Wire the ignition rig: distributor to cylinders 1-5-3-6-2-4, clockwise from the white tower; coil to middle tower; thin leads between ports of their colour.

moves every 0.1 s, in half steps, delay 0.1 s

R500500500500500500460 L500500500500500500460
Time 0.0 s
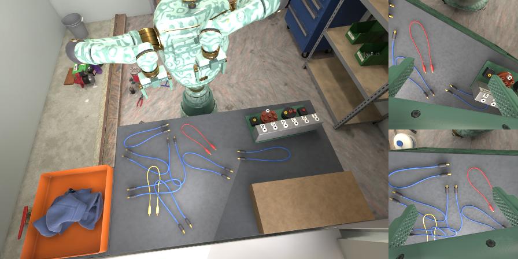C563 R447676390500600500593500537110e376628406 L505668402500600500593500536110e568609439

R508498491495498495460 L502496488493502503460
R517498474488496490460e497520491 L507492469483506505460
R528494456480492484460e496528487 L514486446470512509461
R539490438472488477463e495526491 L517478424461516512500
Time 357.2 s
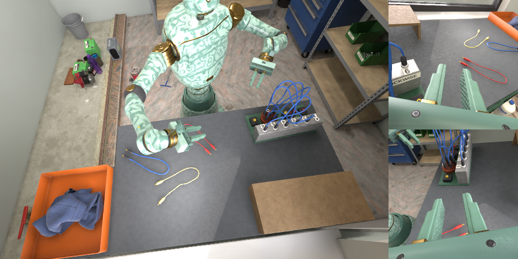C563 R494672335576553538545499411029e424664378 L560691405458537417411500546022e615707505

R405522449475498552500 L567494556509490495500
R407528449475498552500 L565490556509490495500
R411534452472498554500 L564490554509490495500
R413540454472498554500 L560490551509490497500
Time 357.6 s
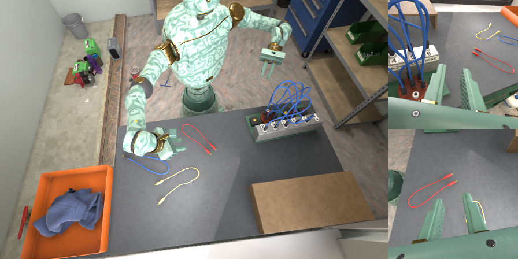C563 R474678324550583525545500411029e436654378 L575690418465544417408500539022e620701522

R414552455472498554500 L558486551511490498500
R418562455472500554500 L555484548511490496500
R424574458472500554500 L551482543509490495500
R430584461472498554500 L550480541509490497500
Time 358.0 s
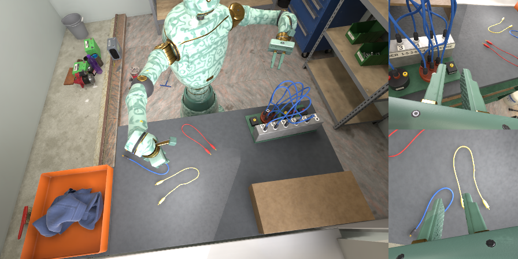C563 R456689314513599507545500411029e434653379 L588687429473550418405500531022e620694535

R439594465475498550500 L544476536509492497500
R448600471476498545500 L535474530509492497500
R459604477479498539500 L528476525506492499500
R467606482482498533500 L523474520506494499500
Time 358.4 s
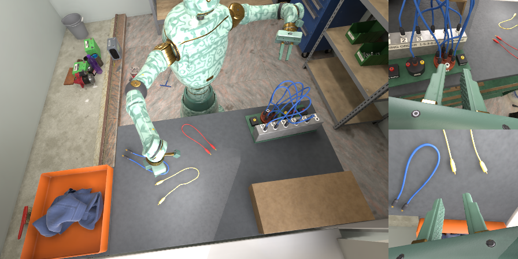C563 R443709306476596488546501411029e426660379 L598682437479556420403500525022e620688543

R476606488485498528500 L518474515506494499500
R483606493486498522500 L512474510
R489592496492500513500 L507478505502498498500
R494574499497500506500 L504480503
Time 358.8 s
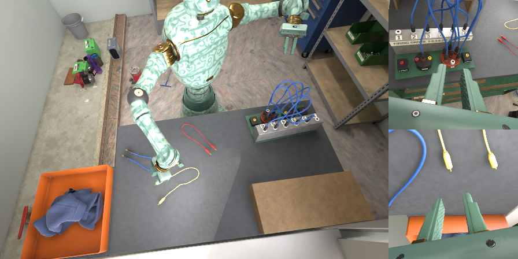C563 R437733303455586477546500411029e426670377 L602677440483559421402500521022e620685543

R498554500 L502486502
R498538500 L500490502
R500518502
R500504502
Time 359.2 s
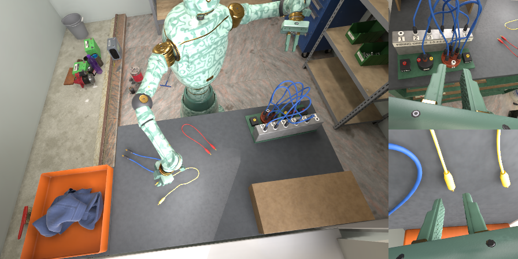C563 R436746302453585476546500411029e428677376 L603674441484560422402500520022e621684542

hold
hold
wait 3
R498500500
hold
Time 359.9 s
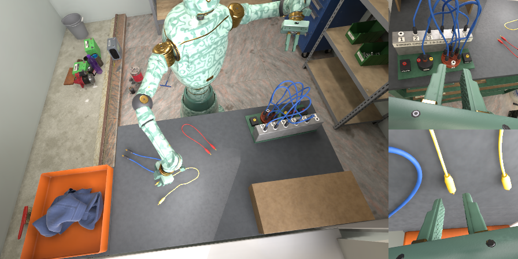C563 R436747302453585476546500411029e428677376 L603674441484560422402500520022e621684541

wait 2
R502500502
R504504503
R504506503
R504508503
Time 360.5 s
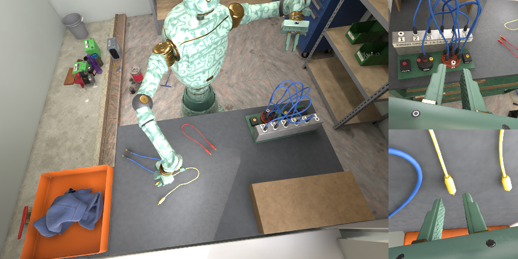C563 R436748302453585476546500411029e428678376 L603674441484560422402500520022e621684541

R504508503
R504508503498500500500
R502508502
R501510504
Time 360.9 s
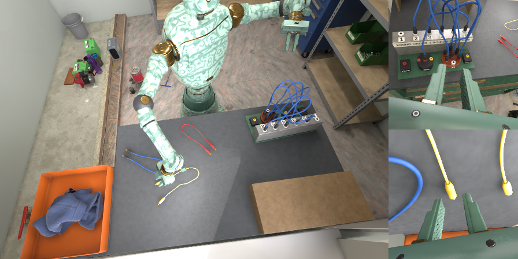C563 R437750303453585475546500411029e429678376 L603674441484560422402500520022e621684541

R502510502
R502508500
R502508502
R502508502
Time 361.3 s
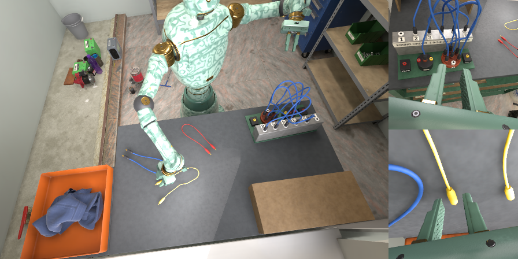C563 R438752303453585475546500411029e429680375 L603674441484560422402500520022e621684541

R500508500
R500510500
R500510500
R500508500
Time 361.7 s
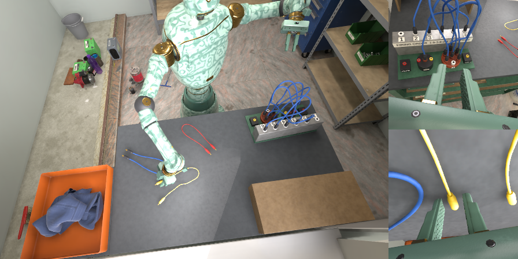C563 R438754303453585475546500411029e430681375 L603674441484560422402500520022e621684541

R500498500
hold
hold
hold
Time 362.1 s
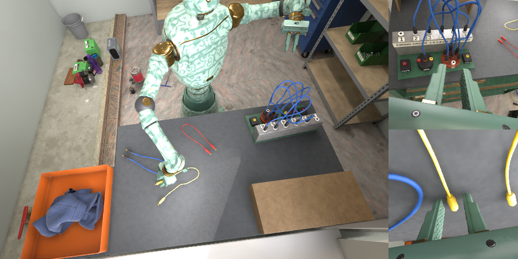C563 R438754303453585475546500411029e430681375 L603674440484560422402500520022e621684541

R498500502
hold
R500498500500500502472
hold
